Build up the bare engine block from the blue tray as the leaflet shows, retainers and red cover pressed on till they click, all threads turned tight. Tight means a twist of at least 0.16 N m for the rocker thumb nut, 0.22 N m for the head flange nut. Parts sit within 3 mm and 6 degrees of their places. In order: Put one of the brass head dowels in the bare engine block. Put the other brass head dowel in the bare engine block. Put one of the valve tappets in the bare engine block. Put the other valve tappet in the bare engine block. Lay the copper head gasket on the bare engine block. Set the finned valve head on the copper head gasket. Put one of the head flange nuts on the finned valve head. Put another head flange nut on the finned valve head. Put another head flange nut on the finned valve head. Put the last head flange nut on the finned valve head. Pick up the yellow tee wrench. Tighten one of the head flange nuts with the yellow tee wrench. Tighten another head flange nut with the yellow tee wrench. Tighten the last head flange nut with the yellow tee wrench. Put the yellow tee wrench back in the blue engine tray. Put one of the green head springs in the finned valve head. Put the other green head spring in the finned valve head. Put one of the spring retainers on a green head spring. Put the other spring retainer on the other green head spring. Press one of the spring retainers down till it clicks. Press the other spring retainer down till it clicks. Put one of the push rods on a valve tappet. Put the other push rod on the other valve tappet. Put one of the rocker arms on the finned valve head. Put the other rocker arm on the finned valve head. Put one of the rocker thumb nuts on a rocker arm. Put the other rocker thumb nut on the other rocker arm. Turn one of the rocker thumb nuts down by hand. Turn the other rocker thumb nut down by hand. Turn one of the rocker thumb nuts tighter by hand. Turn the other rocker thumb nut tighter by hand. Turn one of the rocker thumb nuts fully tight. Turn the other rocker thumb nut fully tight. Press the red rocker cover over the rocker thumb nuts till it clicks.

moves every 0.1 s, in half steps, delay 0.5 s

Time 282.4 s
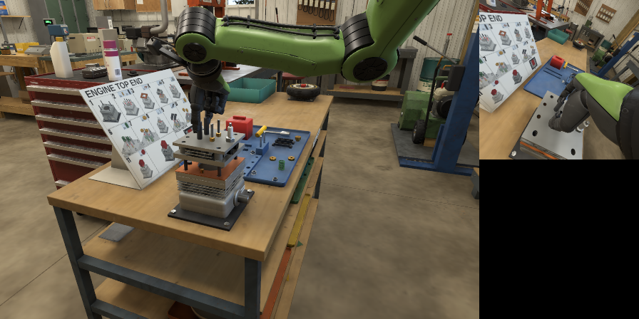C525 R480552412481598508535499594025t516519624i516573626m506545563r490543555e554511384

Rt496496502i499504502
R506506500t496495502i500505502r500500501
R504500501t496491503i499508503m500499503r500499504
R502492499t495486504i498513504m500500505r500499505
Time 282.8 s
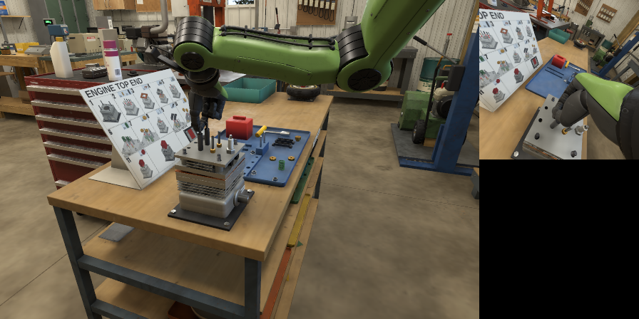C525 R478553412480598508534499594000t520542619i517552620m506545563r490543555e554514385

R502480499501502497500t496485503i498514503m500499510r500497507
R504472499t496488502i498511502r500498507
R503468497504502499500t497492501i499508501
R501472497t499497500i499502500m500500502
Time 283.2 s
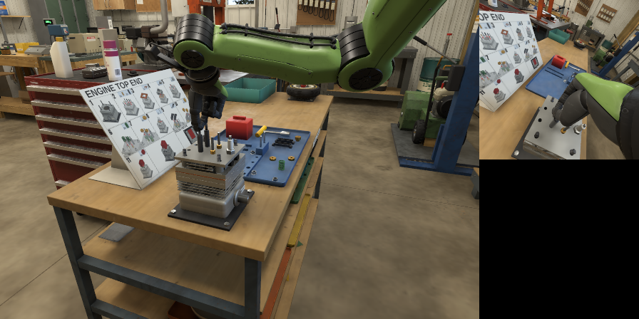C525 R478553412480598508534499594000t520541620i517553621m506545563r490543555e553513385

R500484500t500501500
Ri500498500
hold
hold
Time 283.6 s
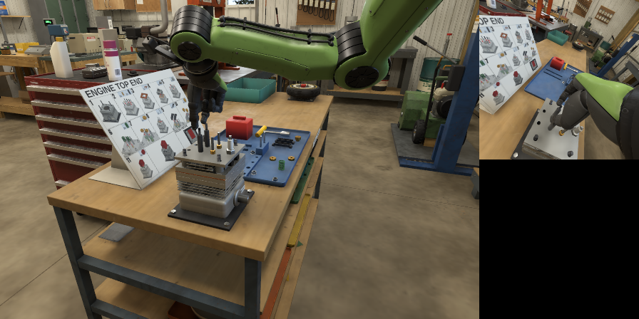C525 R479548412481598510535498593017t515525624i515569626m507543573r490540565e552512386

hold
R500490500
R500482500502500499500
R500482500504496501500
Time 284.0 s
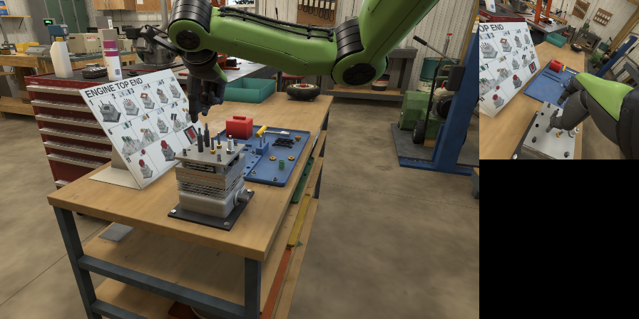C525 R478545412481598511536497593017t515524625i515570626m507543574r490540566e552512386

R501486497504492501500
R501492497502492499500
hold
hold
B500500499
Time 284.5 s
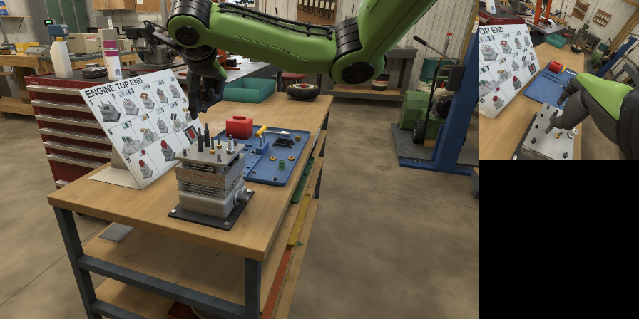C525 R478543412482598512536496593017t515524625i515569626m507543574r490540566e551511387

B500500494
B500500483
B500500469
R503500501 B500500456
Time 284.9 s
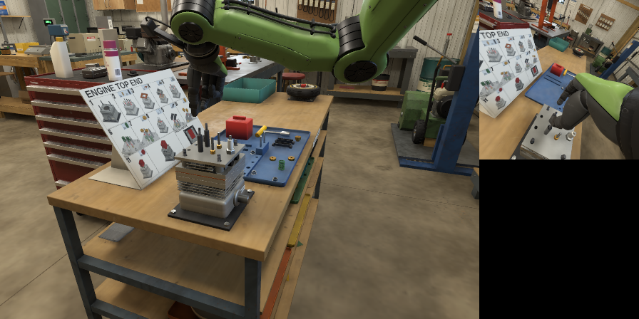C525 R479541411481597512531494595017t515524625i515569626m507543574r490540566e552510388

R503500503 B500500446
B500500438
R502500499500502500500 B500500431
B500500425
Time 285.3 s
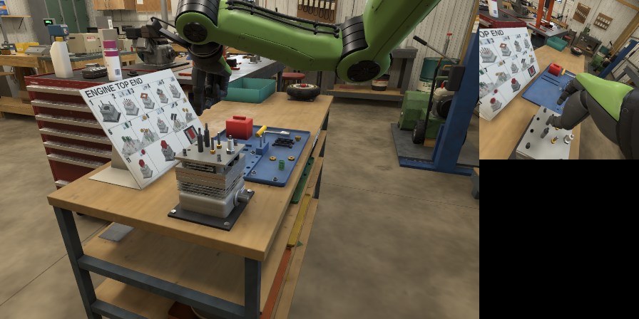C525 R484541416482597513536494593017t515524625i515569626m507543574r490540566e557510389

B500500422
B500500422
B500500424
R500498500 B500500427
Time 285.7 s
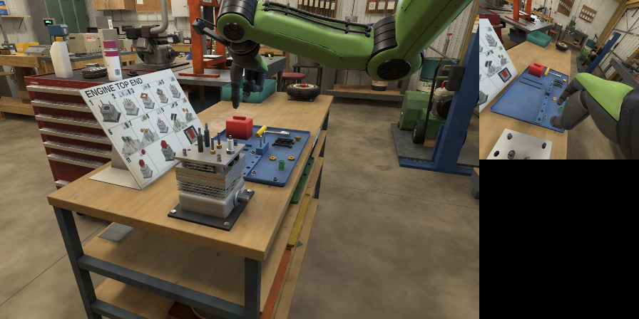C525 R505541430484597516550494587017t515524625i515569626m507543574r490540566e570510392

B500500433
B500500441
B500500451
B500500462
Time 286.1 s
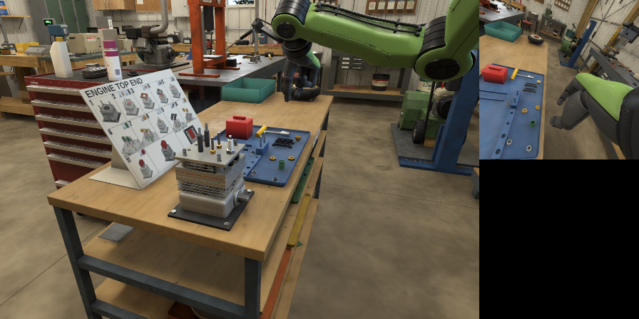C525 R540541445488597519569494572017t515524625i515569626m507543574r490540566e593510393

R497500499 B500500473
R497500499500498500500 B500500486
R496498499
R498498501
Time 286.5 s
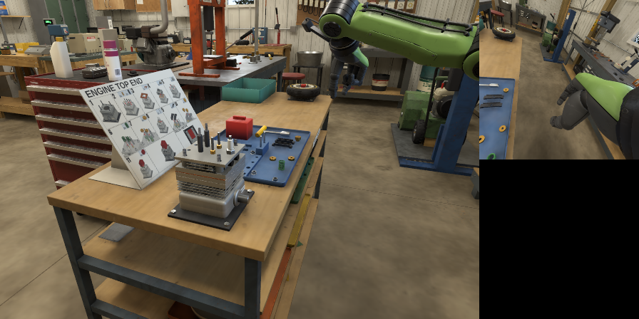C525 R570541451492597521581494558017t515524625i515569626m507543574r490540566e614510389

hold
hold
hold
R490512507496492501500t500505500i500493500
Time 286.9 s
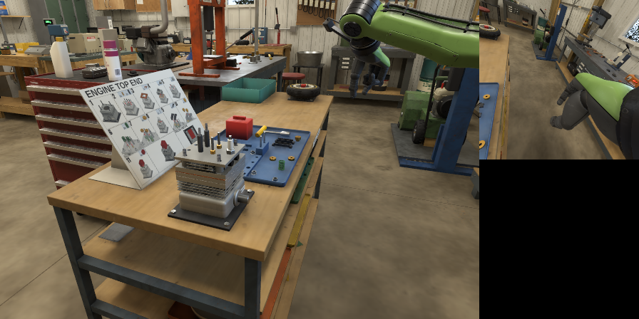C525 R581541451493597521585494553017t515524625i515569626m507543574r490540566e623510386

R475526514492482501500
R462540520490474501500t500505500i500492500
R455548525490468501500t500505500i501492500
R453552523490466501500t500504500i501493500
R452550520490464501500t500505500i501492499
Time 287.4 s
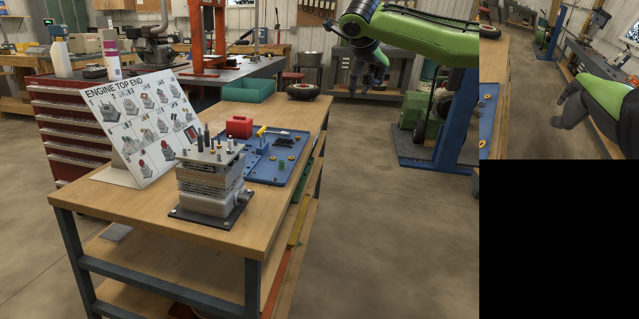C525 R580541451493597521584494553017t515524625i515569626m507543574r490540566e622510386

R450548516492464501500t500505500i501493499
R448548515494464500500t500505500
R447548513494462500500t500505500
R447548511496462499500t500505500
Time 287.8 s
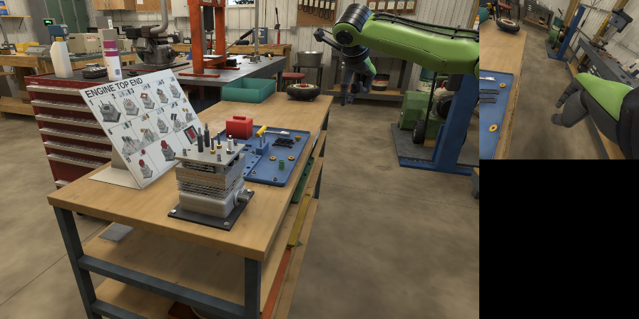C525 R572551456489599511572500570005t515531625i516559626m507543574r490540566e615514385

R447546506498464501500t500505500
R445544505500464500500t501511496i502489496m500500499r500500499
R444544501500462500500t502516494i503484494m500500497r500500497
R443542499502462499500t501506498i501493498
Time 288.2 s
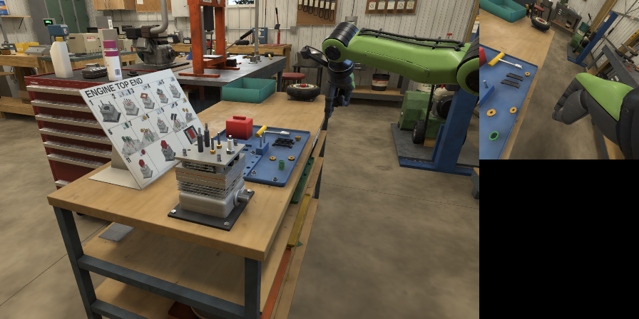C525 R563560458488599503554504584000t515537625i517551625m507543574r490540566e609516384

R444540497504464501500t500503498i499496498m500500497r500500497
R443538493504464501500t500502499i498498499m500500497r500500497
R443536491506464500500t500505498i500497499r500501498
R440534490508464499500
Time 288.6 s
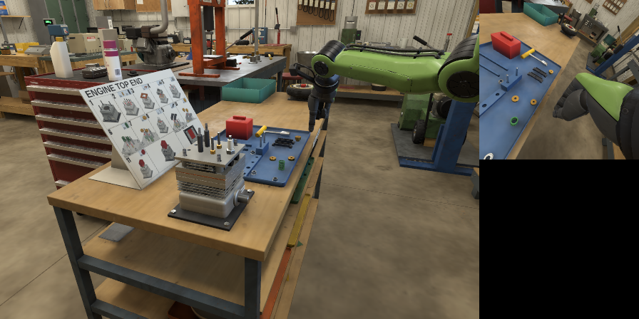C525 R550571460489599496525506597000t515541625i517551625m507543574r490540565e599518382

R439532486508464499500m500500499
R438530484510464499500
R440528482512466498500
R438526478512466498500
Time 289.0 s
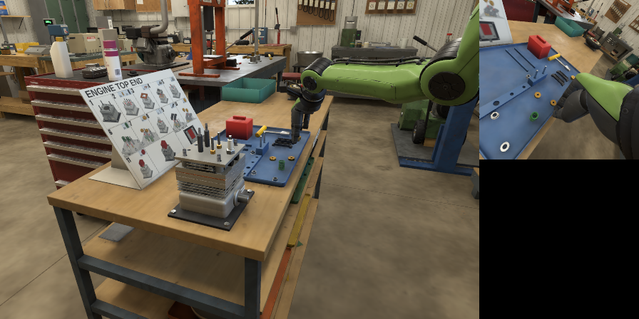C525 R540579459490599496502504600000t515539624i517551625m507544570r490540562e592519381

R438524476514466498500
R440522475514468498500t501504499
R449516478513474500500
R463510482510482499500
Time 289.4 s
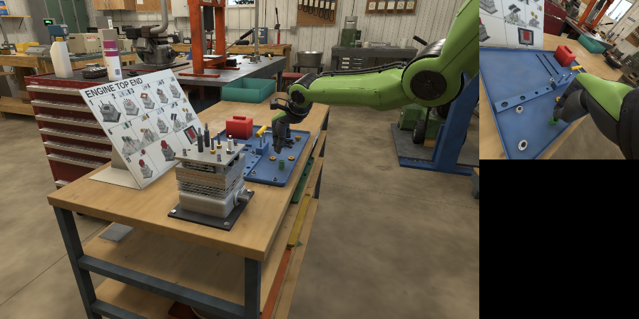C525 R525587456492600500472497596000t514540624i517551626m507544568r490541561e582519379

R482504489504490501500
hold
R499502498500500500500
Ri501497499
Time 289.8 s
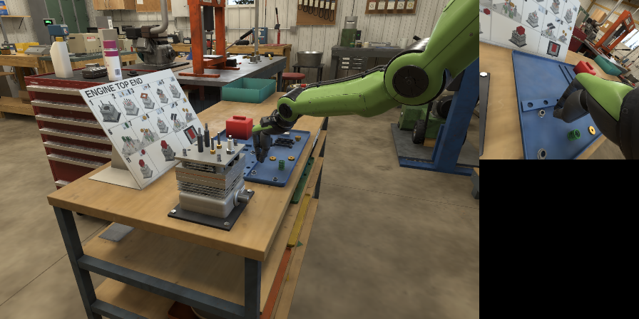C525 R514591452493599507451490587000t514540624i517551626m507544568r490541561e575518377

hold
hold
R508510499
R515520500
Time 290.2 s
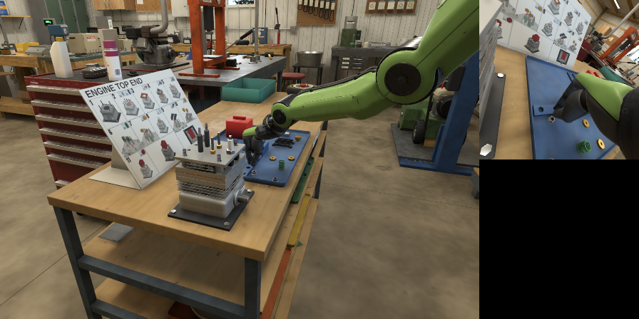C525 R509592450492599511444486582000t514540624i517551626m507544568r490541561e572517376

R513520500
R504512501
R500508500
R500506500
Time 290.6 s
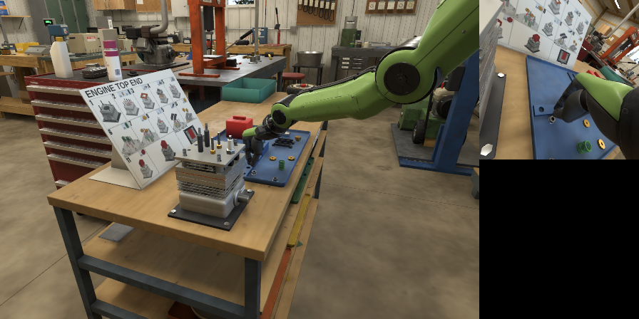C525 R509593450492599511444487582000t514540624i517551626m507544568r490541561e572517376

R506504498
R513502496500502500500t501503498
R520502491
R522500491500502500500
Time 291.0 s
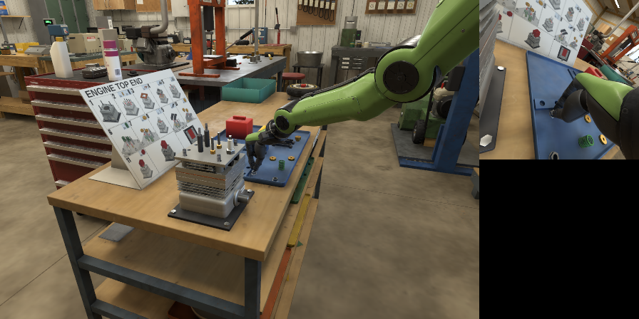C525 R511596450493599511444487582000t515540624i517551626m507544568r490541561e571517377

R526500490500502500500
R527498491500502500500t500504499
R525496492500502500500
R517490495500502500500
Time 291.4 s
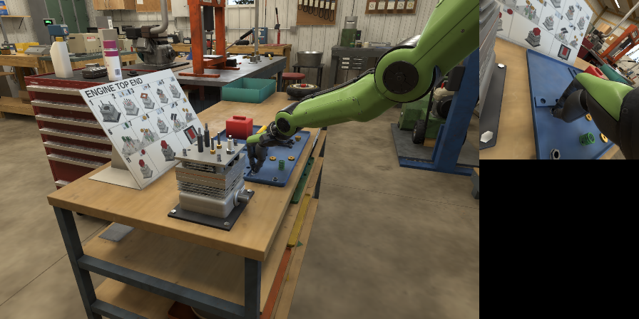C525 R513597450493599511445487582000t515540624i517551626m507544568r490541561e574518376

R509478495500502500500
R501466497500502500500
R500456500500504500500
R500452500
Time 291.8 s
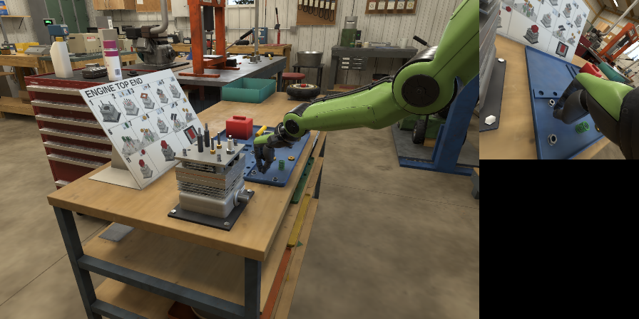C525 R517597448493599511446487583000t515540623i517551625m507544568r490541561e579521373

R499468498500502500500
R499488498
hold
hold
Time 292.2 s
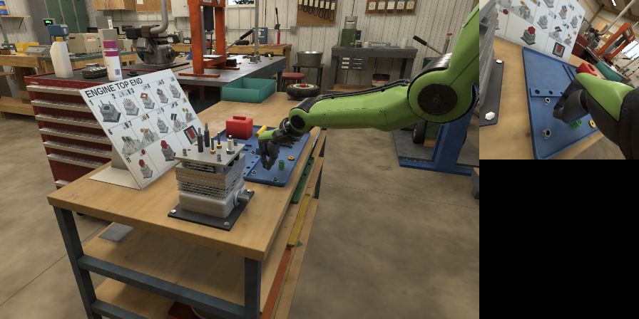C525 R520592447493599512448486584000t514540624i517551626m507544568r490541561e586524371

hold
hold
R487510504500498500500
R476522510500496500500
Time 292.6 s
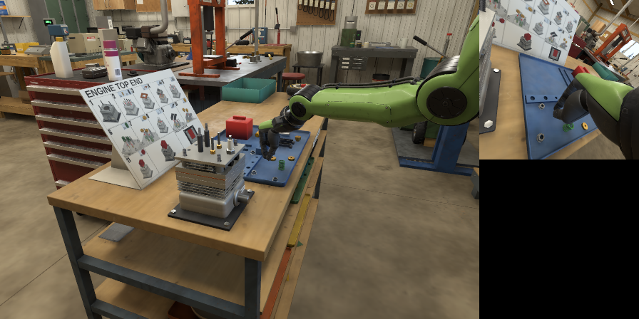C525 R520586447493599512449486585000t514540624i517551626m507544568r490541561e587524370

R470526512500496500500
R472524511500496500500
R474522510500496500500
R478520509500496500500
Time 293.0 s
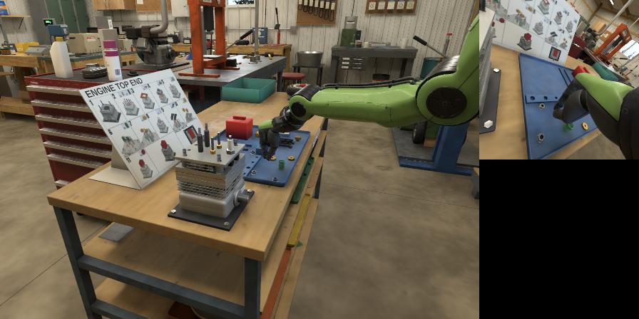C525 R520586447493599512449486585000t514540624i517551626m507544568r490541561e587524370

R485518507
R490518503501498502500
R494514502
R498510501
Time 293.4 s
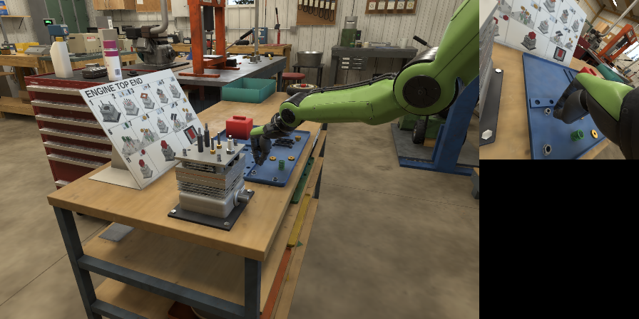C525 R513592450493599511446487583000t514540624i517551626m507544568r490541561e577520375

R500506500
R501508497
R500506500
R500506500i501496499
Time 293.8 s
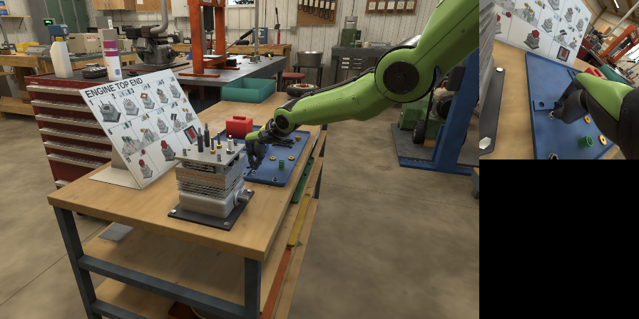C525 R511596450492599511445486582000t514540624i517551626m507544568r490541561e572517377

Rt501503499i501497499
Rt501507498i501493497r500500499
Rt501508497i501494497m500501498r500501498
Rt500503499i500498499
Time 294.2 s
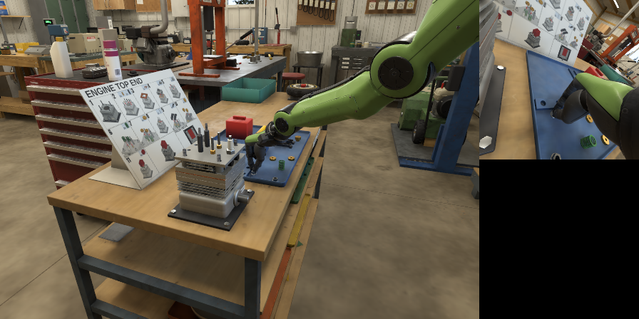C525 R511597450492599511445486582000t514540624i517551626m507544568r490541561e570515378

Ri500500499m500500499
Ri500501500r500499501
R506504498m500500501
R513504494t501504498m500500501
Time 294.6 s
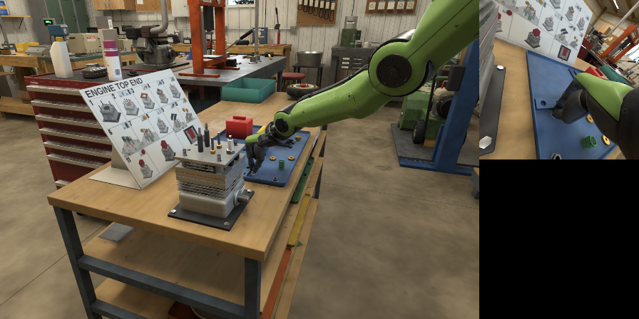C525 R510597451492599511445486582000t514539624i518549625m507544568r490541560e569515379

R518504492t501503499i500501500
R519502494
R521502493500502500500
R520500491i500502500
R522502491499502498500r500500501
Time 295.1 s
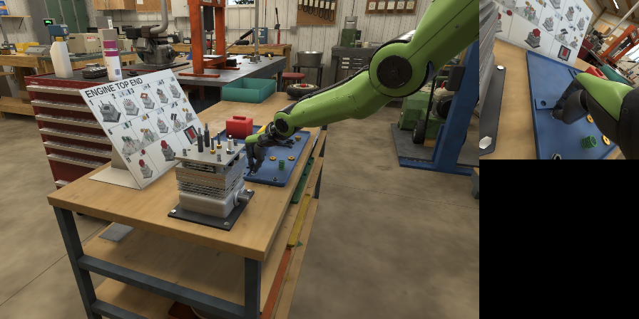C525 R511597450492599512445486582000t514539624i518549625m507544567r490541560e569515378

R522502491
R519496494500502500500t500503498
R513492494
R506480498500502500500i500502500
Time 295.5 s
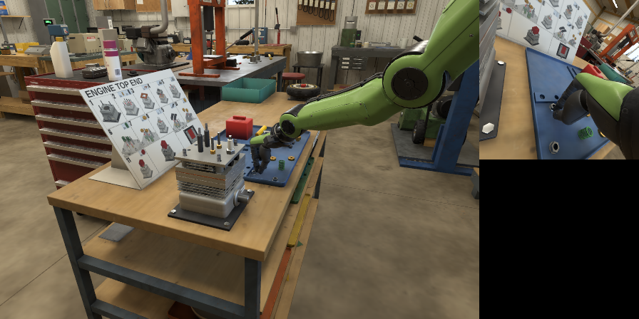C525 R515598449492599512445486583000t514538624i518549625m507544567r490541560e575519376

R502468499500502500500i500502500
R500456500500502500500i500502500
R499452498500502500500i500502500
R500462500500502500500i500502500
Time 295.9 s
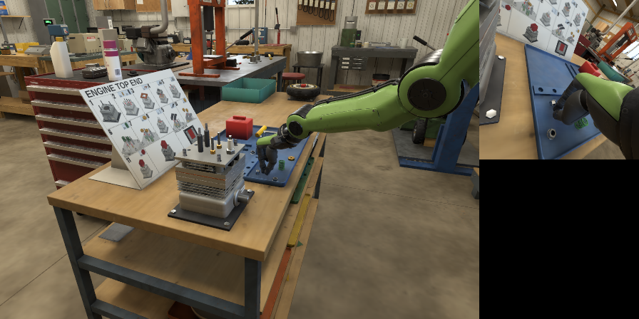C525 R519598447493599512446486583000t514538623i518549625m507544567r490541561e581522373

R500484500i500502500
Ri500502500
Ri500502500
Ri500502500
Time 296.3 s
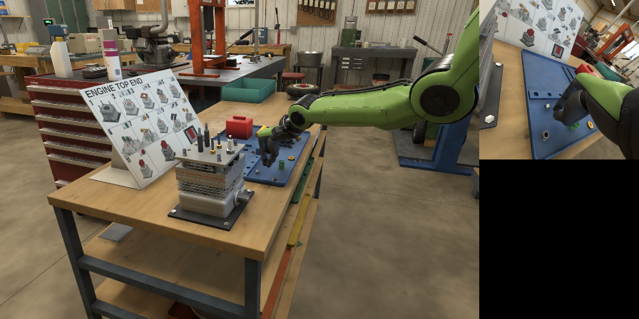C525 R520589447493599512448486584000t514538623i519549625m507544567r490541561e586524371

Ri500502500
Rt501504499
hold
hold
